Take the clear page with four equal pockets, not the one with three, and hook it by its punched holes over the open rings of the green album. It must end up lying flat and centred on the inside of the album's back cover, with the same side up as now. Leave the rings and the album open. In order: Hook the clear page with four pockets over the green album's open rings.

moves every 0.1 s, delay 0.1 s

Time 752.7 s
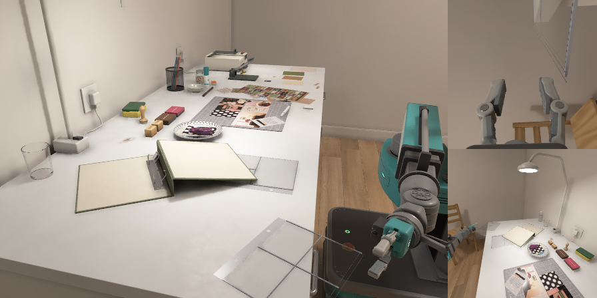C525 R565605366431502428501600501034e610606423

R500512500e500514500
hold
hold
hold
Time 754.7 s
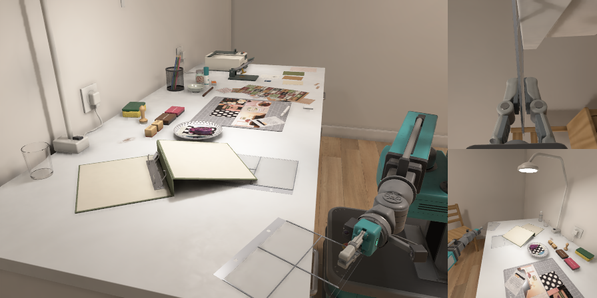C525 R555610375430500428500600500002e603609431

hold
hold
hold
hold
R500498500
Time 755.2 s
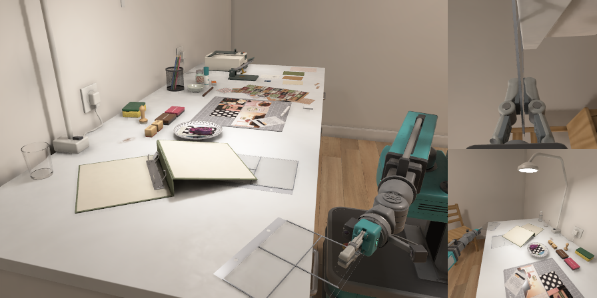C525 R555610375430500428500600500001e603609431

R500493500e500494500
R500486500e500487500
R500479500e500481500
R500473500e500478500
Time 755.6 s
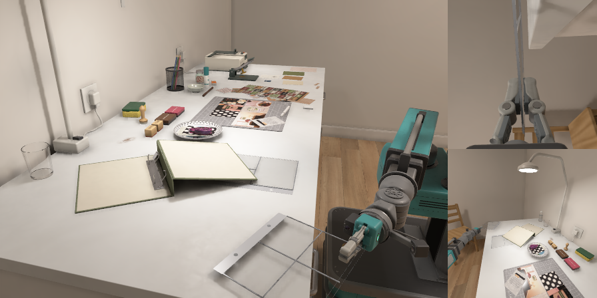C525 R555604375430500428500600500001e603604431

R500471500e500478500
R500472500e500478500
R500474500501500499500e500478500
R500475500e500478500
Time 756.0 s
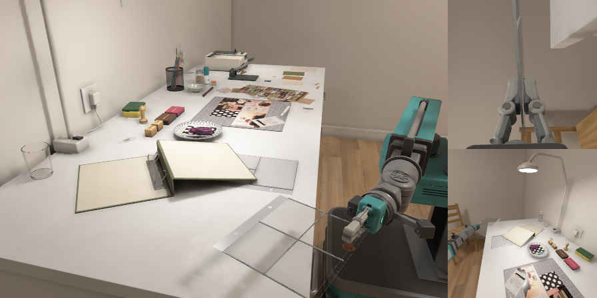C525 R555593375430498428498600499001e603594431

R500475500e500478500
R500475500e500479500
R500474500e500478500
R501477500e500479500
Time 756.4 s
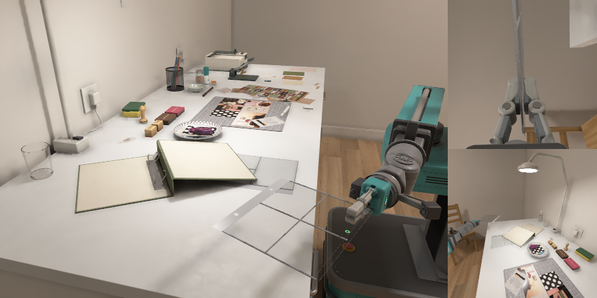C525 R555583375430498428498600498001e603584431

R500484500e500480500
R500492500e500489500
hold
hold
